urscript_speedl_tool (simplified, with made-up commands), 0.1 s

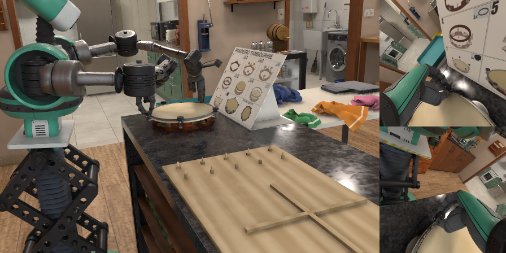R -196 379 1435, -2 100 3, -86 -3 51, 15, tips 15 31 124, 23 60 125, 6 63 125, -10 40 64, -21 39 59. L 27 379 1594, 1 100 3, -9 4 -100, 14, tips 15 -34 123, 24 -65 125, 6 -61 124, -10 -42 56, -22 -42 51. Base. Camera 444, -2 30 95, 100 6 0

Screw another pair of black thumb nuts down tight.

right: speedl(in_tool([0.000, 0.000, 0.000, 0.01, -0.02, 0.66]), a=5)
right: rq_move(254)
right: set_thumb([-0.003, -0.018, 0.016])
right: set_index([0.000, 0.000, 0.000])
right: set_middle([0.000, 0.000, 0.000])
right: set_ring([0.000, 0.000, -0.017])
right: set_little([0.003, -0.005, -0.020])
left: speedl(in_tool([0.000, 0.000, 0.000, 0.00, 0.00, 0.00]), a=5)
left: rq_move(255)
left: set_thumb([0.000, 0.000, 0.000])
left: set_index([0.000, 0.000, 0.000])
left: set_middle([0.000, 0.000, 0.000])
left: set_ring([0.000, 0.000, 0.000])
left: set_little([0.000, 0.000, 0.000])
set_base([0.000, 0.000, 0.00])
